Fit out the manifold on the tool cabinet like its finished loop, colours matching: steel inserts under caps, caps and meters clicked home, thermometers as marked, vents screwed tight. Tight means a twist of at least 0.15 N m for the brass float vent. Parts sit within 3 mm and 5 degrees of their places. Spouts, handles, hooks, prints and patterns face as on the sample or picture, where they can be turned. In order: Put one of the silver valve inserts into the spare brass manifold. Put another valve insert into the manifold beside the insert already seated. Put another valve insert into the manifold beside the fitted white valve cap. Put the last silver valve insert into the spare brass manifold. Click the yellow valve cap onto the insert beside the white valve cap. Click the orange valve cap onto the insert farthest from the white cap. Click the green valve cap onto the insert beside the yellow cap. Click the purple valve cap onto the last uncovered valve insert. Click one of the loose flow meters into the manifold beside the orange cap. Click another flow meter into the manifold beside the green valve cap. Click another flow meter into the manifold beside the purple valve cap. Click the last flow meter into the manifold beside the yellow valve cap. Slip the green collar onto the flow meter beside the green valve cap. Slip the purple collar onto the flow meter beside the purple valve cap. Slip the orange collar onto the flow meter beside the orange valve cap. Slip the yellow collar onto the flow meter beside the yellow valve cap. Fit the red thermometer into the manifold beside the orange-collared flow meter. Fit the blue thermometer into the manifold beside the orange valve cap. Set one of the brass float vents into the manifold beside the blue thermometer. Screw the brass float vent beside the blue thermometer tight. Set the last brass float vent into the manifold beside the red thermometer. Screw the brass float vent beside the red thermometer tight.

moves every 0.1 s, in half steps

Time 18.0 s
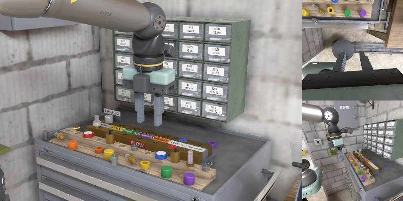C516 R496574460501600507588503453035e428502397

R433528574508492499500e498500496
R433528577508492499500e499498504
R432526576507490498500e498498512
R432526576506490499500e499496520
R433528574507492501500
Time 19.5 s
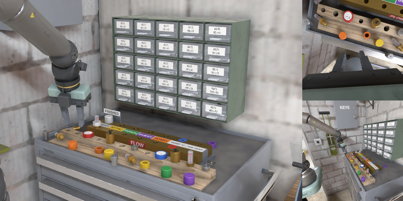C516 R440597522502597526597504477035e414498429

R433526574508490496500
R433526574508490496500e445514566
R433526574507492498500
R432528576507492498500
R436528574508492496500
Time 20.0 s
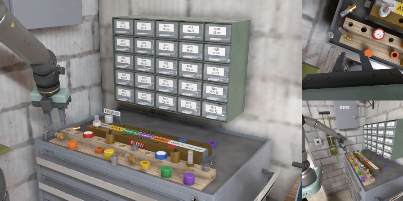C516 R421605543503595532599502485035e400502447

R434526573508492496500
R439526567507492498500
R451526558507494498500
R465522542504496498500
R478516526503496500500
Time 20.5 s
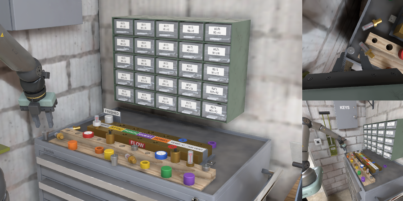C516 R408611558503593537600500491035e390509460

R491508514
R498504506
hold
R501500498
hold
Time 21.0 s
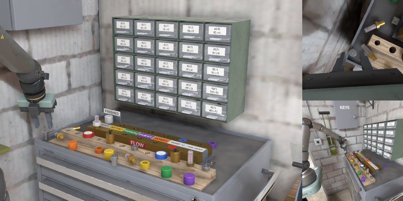C516 R407612559503593538600500491035e390509462

R500504503
R501514508
R502522510
R501524508
R501520508e489512517
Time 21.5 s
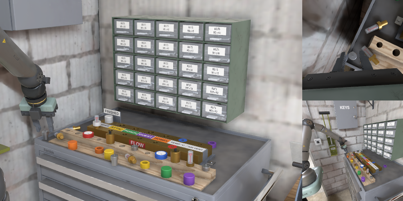C516 R408617561503593538600500491035e390511465

R501512506e488510511
R499506502e496504505
Re500502503
R500502500
R500502500498500499491
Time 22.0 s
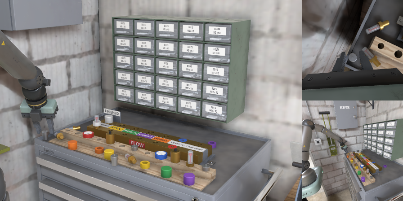C516 R408618562503593538600500491035e388513467

R500500500
R500498500500500500491
R500500500
R500500500500500500491
hold
hold
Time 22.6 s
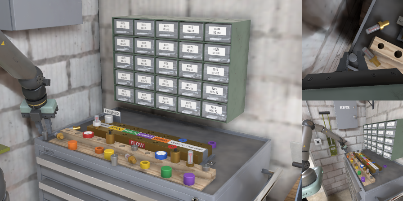C516 R408618562503593537600500491021e388513467

hold
R502486501
R506472499
R522460495500504500500
R543456492500506500500
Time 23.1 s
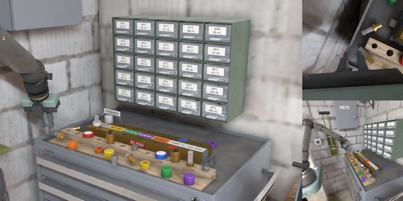C516 R411612561504593537599500490021e389511465

R567464488500510500500
R587476484500512500500
R597486484500514500500
R602492483497514500500
R604496485497516500500
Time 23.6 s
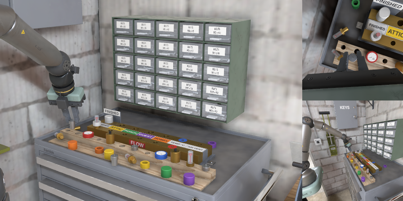C516 R436607557508593535597500478021e398508463

R604494488500516500500
R603492492501516498500
R603492495498518499500e524514528
R604492500498520499500e522518536
R604492506501522498500e525522539
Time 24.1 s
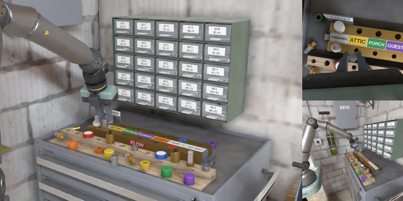C516 R464604555514593533592500461021e405511469

R602492515503524500500
R596492522501524498500
R582500524501522498500
R563510521501518498500
R538516514501512498500
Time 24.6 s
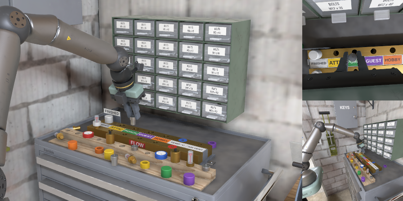C516 R486605561521593530583500444021e413520482

R518520507
hold
R500504500
hold
hold
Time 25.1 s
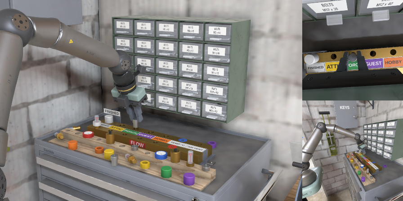C516 R487607561522593531582499443021e414521483

R502504501502500501500
R502510501
R500516500
R497518500
R500520500
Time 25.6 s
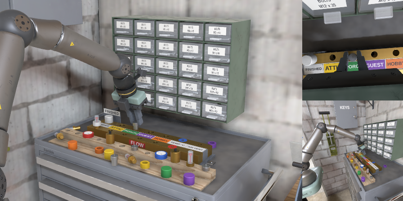C516 R488610562522592531582500443021e415522484

R500524500
R498530499
R498536499
R498534499
R498542499
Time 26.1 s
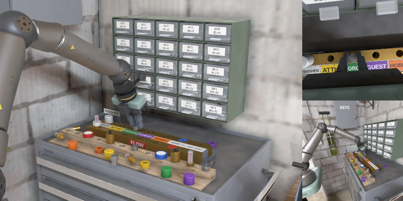C516 R488614562523592533582500443021e416523485

R498544499
R498540499
R497530500
R498520499e495512512
R498508499495500503500e495508509
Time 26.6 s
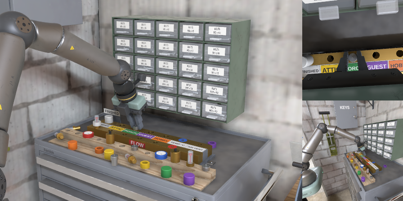C516 R488614562522592532582500443021e415523485

R498500499
R498498499
hold
hold
R498498499499500502510
hold
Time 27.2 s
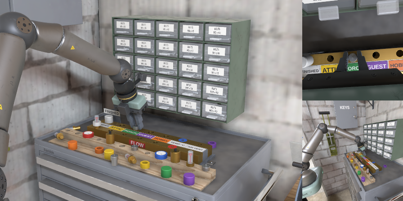C516 R488614561521593531582500443030e415523486

hold
hold
R500494497
R496484492
R493478474495500503500
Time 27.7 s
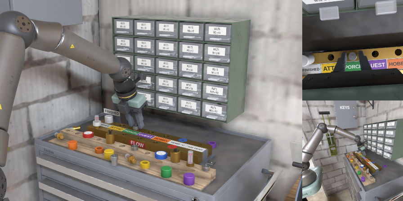C516 R487613561521593531582500443031e415522484

R494478451489500507500
R498484431485500511500
R498492415481500513500
R500498406477500515505
R498502405476500516500
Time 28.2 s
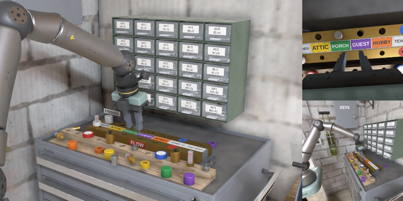C516 R486608541511598517582500443036e416516477

R500506412477500515500e509494489
R501508423480500515500e507498495
R499510442485500511500
R501512462489500507500
R500510482
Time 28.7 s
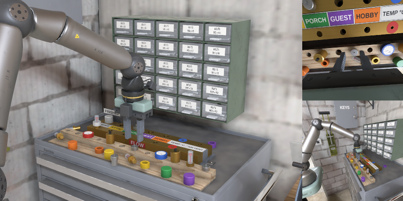C516 R486610523500600501582501443036e418515475

R501506496
hold
R500500500
hold
R500504500
R503514500
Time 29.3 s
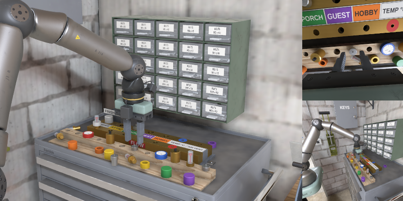C516 R486612522500600500582500443036e418515475

R503522500
R501524498
R498520499
R500514500
R500508500
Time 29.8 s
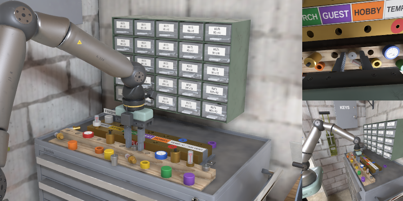C516 R487617522500600500582500443036e419517477

hold
hold
R500500503500500500492
hold
R500500500500500500492
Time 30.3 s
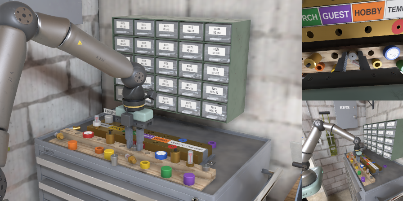C516 R487617522500600500582500443022e420517477

hold
R500500500500500500492
hold
R500500500500500500492
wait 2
R500486500
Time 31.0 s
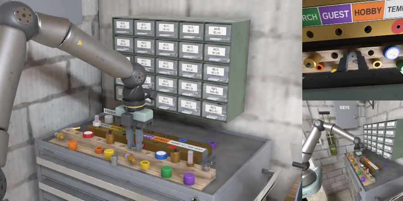C516 R487617522500600500582500443021e419517477

R500470500
R502458504
R507456516
R516464540
R529478563
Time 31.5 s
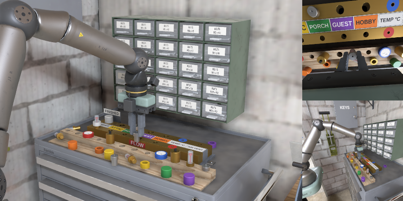C516 R489607528500600500582500443021e420516477

R536490582e530552558
R539498587
R534504581
R530506567
R521508546
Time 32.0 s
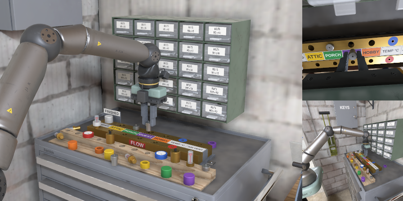C516 R498607547500600500582500443021e430531490

R511512527
R505506512
hold
hold
hold
R502506501
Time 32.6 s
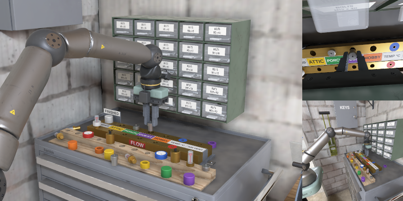C516 R499608551500600500582500443021e432534492

R502510501
R502514501
R500516500
R500522500
R500526500
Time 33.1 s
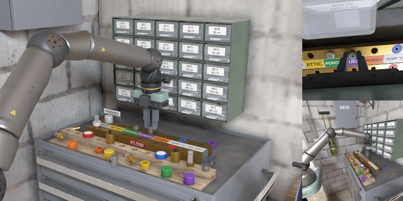C516 R500612551500600501582500443021e432535493

R500534500
R500540500
R500538500
R500546500
R500546500
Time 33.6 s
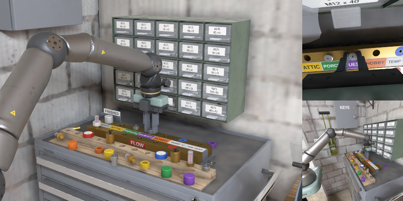C516 R500615551501600501582500443021e433536494

hold
R500534500e498514512
R500524500e497512510
R500512500
R500502500
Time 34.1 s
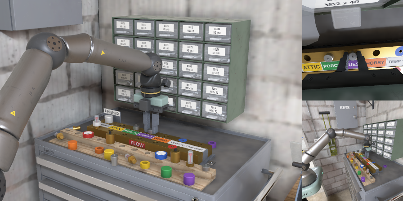C516 R500615551500600501582500443021e432537494

R500500500
hold
hold
R501500498499502502510
hold
hold
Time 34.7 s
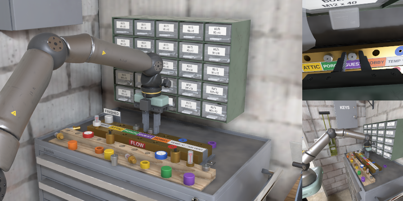C516 R500615551500600500582501442031e432537494

hold
R498494499
R497480495
R487474479
R473474454
R463480432
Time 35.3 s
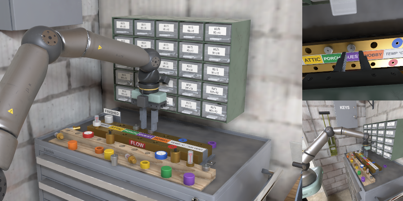C516 R497610546500600500582501442031e429531490

R454490418
R449496411500498500505e449438442
R447498407
R446500408
R447502407
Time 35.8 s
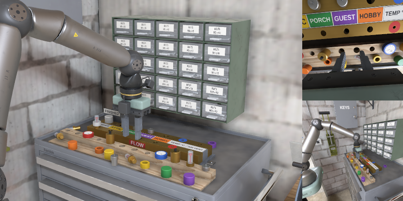C516 R483609522500600501582501443036e416513473

R452502414
R458504426
R468508445e484476453
R480510465
R490508481
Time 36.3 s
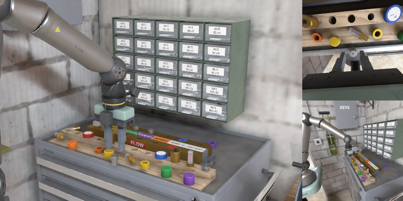C516 R473610504500600501582501443036e412504457

R496504492
hold
hold
hold
R502510501
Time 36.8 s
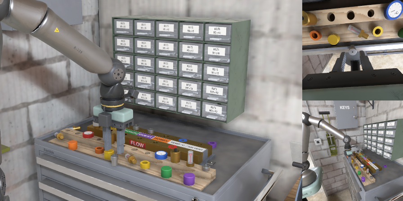C516 R472611503500600500582500443036e412504456

R500518503
R499522502
R501522498
R501518498
R499512502
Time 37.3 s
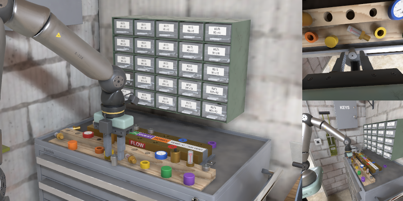C516 R473616503500600500582500443036e412506460

hold
hold
R501500498498502499492
hold
R500500500500500500500
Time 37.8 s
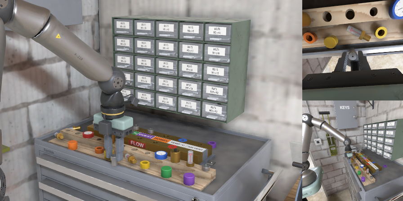C516 R472617503500600500582500442028e412506460

R500500500502498501492
hold
R500500500500500500492
hold
R500500500500500500492
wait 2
